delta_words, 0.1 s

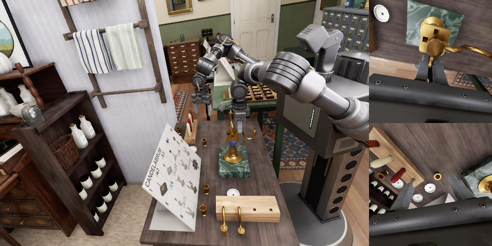R 25 577 1057, 0 100 0, 85 0 -53, 76. L 183 557 803, 0 100 0, 15 0 99, 11. Base. Camera 780, -8 51 85, 99 15 0

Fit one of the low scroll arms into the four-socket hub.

R right 0 L down 6 tipright 1 close 11 B500500500
